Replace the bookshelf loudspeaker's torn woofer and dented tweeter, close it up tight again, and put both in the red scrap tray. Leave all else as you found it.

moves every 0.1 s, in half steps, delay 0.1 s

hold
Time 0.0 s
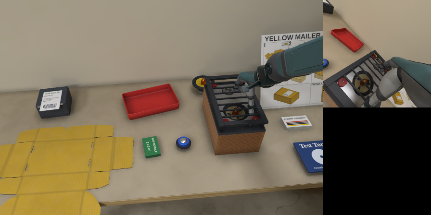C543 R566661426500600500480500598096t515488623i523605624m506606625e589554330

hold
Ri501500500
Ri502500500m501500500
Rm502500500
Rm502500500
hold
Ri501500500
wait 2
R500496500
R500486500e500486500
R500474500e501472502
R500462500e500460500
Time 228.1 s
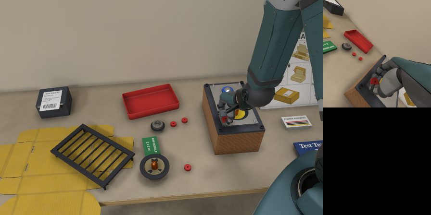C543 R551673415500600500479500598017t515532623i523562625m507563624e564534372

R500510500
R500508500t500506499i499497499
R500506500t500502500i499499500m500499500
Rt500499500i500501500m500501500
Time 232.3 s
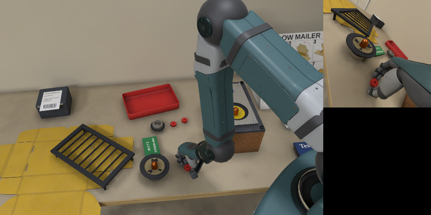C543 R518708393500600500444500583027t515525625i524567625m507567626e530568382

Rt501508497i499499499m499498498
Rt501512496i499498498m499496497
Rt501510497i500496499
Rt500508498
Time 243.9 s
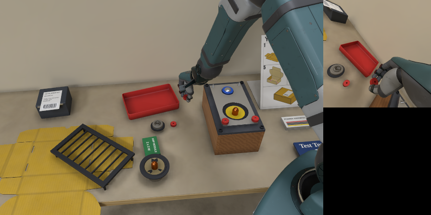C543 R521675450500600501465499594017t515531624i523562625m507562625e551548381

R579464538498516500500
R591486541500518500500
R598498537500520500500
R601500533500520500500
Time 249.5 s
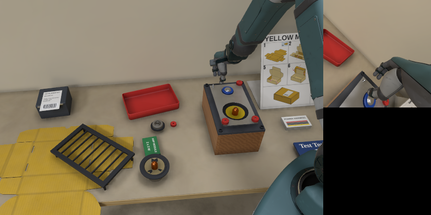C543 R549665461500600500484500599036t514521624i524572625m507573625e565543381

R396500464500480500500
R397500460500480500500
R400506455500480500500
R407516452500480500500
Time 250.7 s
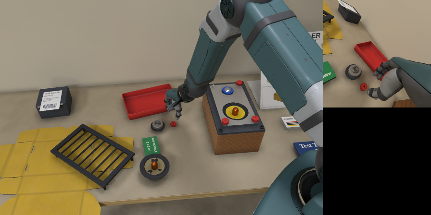C543 R509695444500600500456500590036t514521624i524572625m507573625e541563386

R500526500
hold
hold
hold
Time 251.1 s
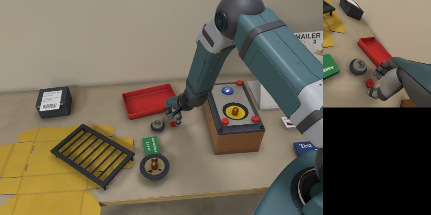C543 R509703444500600500456500590036t514521624i524572625m507573625e540569389

hold
R498514501
R496528501
R496530499
R498522500
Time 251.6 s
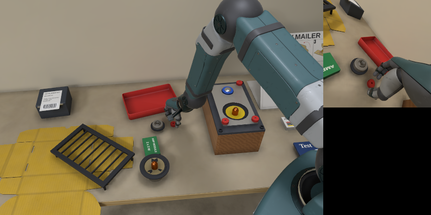C543 R508705445500600500456500590036t514521624i524572625m507573625e540572389

R500510500
hold
Rt501507500i500495500m500494500
Rt501513500i500489500m500488500
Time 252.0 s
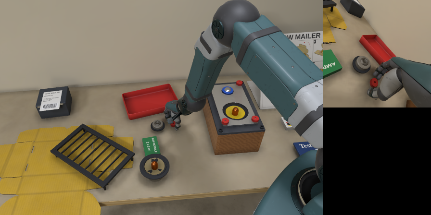C543 R508708445500600500456500590036t515521624i524572625m507573625e539574390

Ri500489500m500488500
Rt500502499i499500500m500499499
Rt500505499i499500500m499499499
Rt501509497i499498499m499497498
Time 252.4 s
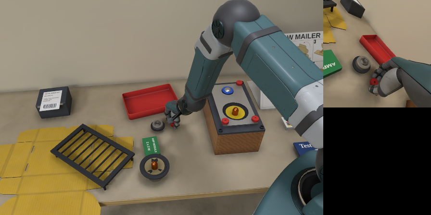C543 R508708444500600500456500590019t515529625i524563625m507563626e539574390

Rt501511498i500495499
Rm500495499
Rt500508498
Ri499495499
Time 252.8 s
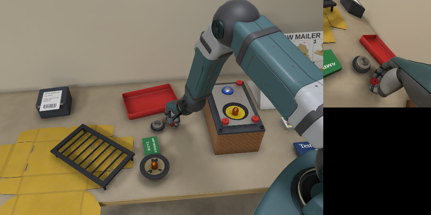C543 R508708445500600500456500590017t516532624i524564625m506563625e539574390

Rt500509498m500495498
R500498500
R500486500
R500468500
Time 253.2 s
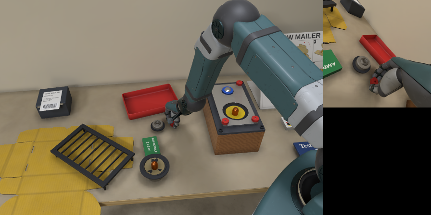C543 R508708445500600500456500590016t515532624i524564625m506563625e539574390

R500442500
R500418500
R500406500
R502402500
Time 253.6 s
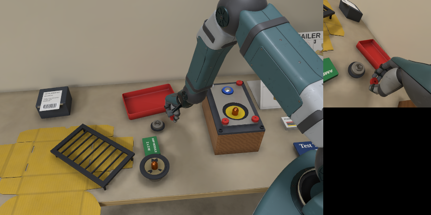C543 R508697445499600500456499590016t515532624i524563625m506563625e541564387

R507402506
R514404510498502500500
R534416523498508500500
R555434536500512500500
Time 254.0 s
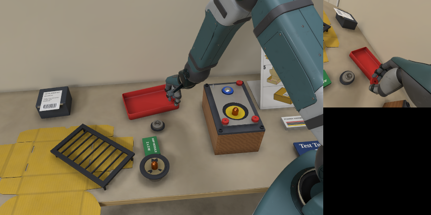C543 R509678445500600500456499590016t515532624i524563625m506563625e546548379

R571462545500516500500
R583486549500518500500
R589498549500520500500
R592500545500518500500
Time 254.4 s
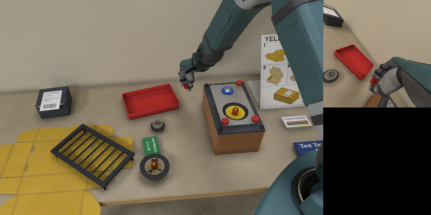C543 R521666453500600500466500594016t515532624i524563625m506563625e554543378

R593504540500518500500
R588510536500516500500
R564518526500512500500
R538524514500506500500
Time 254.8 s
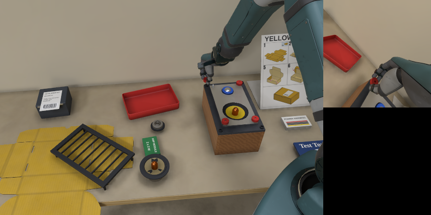C543 R540667462500600500479500598016t515532624i524563625m506563625e562545382

R517516504
hold
R502500499500500500500
R502500500
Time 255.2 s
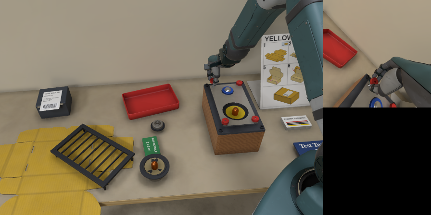C543 R547671464500600500483500599016t515532624i524563625m506563625e564547384

hold
hold
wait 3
R500504498
R501506496
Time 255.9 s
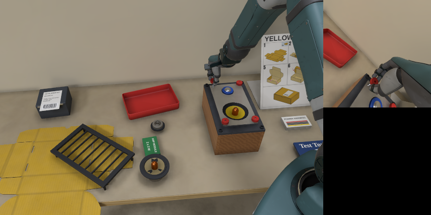C543 R547671464500600500483500599016t515532624i524563625m506563625e564547384

R500508498
R500508500
R500506500
R500506500
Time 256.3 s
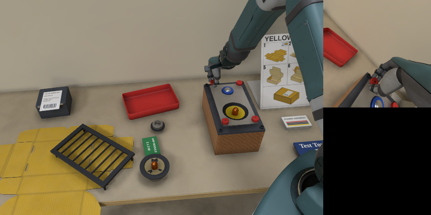C543 R547672464500600500483500599016t515532624i524563625m506563625e564548385

hold
hold
hold
hold
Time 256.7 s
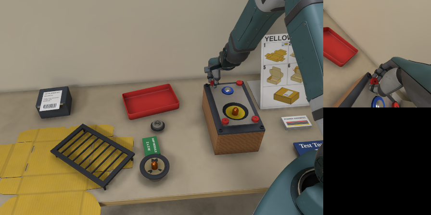C543 R547673464500600500483500599016t515532624i524563625m506563625e564549385

hold
R500504500
R500508500
R500510500
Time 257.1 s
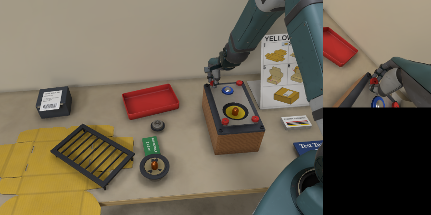C543 R547673464500600500483500599016t515532624i524563625m506563625e564549385

R500508500t501507498i499496499m500496499
R500506500t500502500i500499500m500499500
R500502500t500499500i500501500m500501500
Rt500497500i500503500m500504500
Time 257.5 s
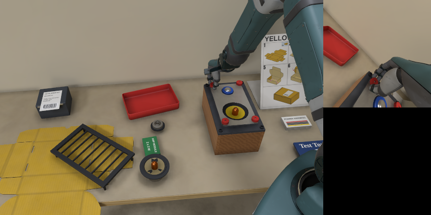C543 R547675464500600500483500599017t515531625i523564625m506562625e564550386

Rt500495500i500505500m500506500
Rt500494500i500506500m500507500
Rt500496500i500502500m500503500
hold
